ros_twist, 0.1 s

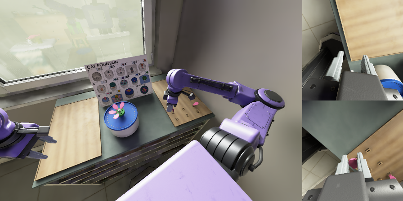R 350 -317 134, 0 4 -100, 73 -68 -2, 23. L 420 239 197, 0 0 -100, 83 -55 0, 44. Base. Head -32 50. Camera 115 -42 613, 54 -34 -77, -54 -84 0

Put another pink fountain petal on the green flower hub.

right_twist: {linear: {x: 0.063, y: 0.190, z: 0.057}, angular: {x: -0.06, y: -0.05, z: 1.86}}
right_gripper: {position: 0.000}
left_twist: {linear: {x: 0.000, y: 0.000, z: 0.000}, angular: {x: 0.00, y: 0.00, z: 0.00}}
left_gripper: {position: 0.044}
cmd_vel: {linear: {x: 0.000, y: 0.000}, angular: {z: 0.00}}
head: {pan: 0.00, tilt: 0.00}
